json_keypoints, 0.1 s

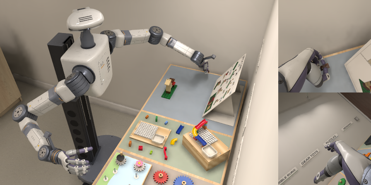R 253 -555 328, 93 35 9, 30 -87 39, 96, tips 15 -12 123, 21 106 124, 4 106 125, -13 107 122, -28 104 102. L 697 500 65, 33 -1 -94, -2 -100 0, 4, tips 18 -33 107, 19 -59 108, 7 -44 65, -10 -40 58, -22 -41 53. Base. Camera 649 -1125 1206, -21 73 -64, 97 25 -4
{"right": {"points": [141.7, -597.8, 317.2, 236.3, -504.7, 305.0, 270.6, -605.9, 350.2], "thumb": [14.9, -12.0, 123.1], "index": [21.1, 105.6, 124.2], "middle": [3.9, 106.3, 125.3], "ring": [-12.5, 106.7, 121.6], "little": [-28.1, 104.4, 102.2]}, "left": {"points": [657.2, 501.1, 177.8, 696.5, 488.5, 64.6, 697.1, 512.0, 64.6], "thumb": [18.1, -32.7, 106.7], "index": [18.8, -58.8, 108.3], "middle": [6.5, -43.7, 65.1], "ring": [-9.8, -40.2, 58.3], "little": [-21.6, -40.7, 52.6]}, "base": [0.0, 0.0, 0.000]}

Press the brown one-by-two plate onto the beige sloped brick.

{"right": {"points": [141.6, -597.7, 317.3, 236.2, -504.6, 305.1, 270.5, -605.8, 350.3]}, "left": {"points": [623.4, 473.1, 209.9, 662.3, 459.0, 96.8, 663.3, 478.9, 96.4], "thumb": [19.1, -39.7, 102.8], "index": [19.8, -50.8, 104.3], "middle": [6.5, -44.7, 63.1], "ring": [-9.8, -41.0, 57.5], "little": [-21.3, -40.9, 51.9]}}
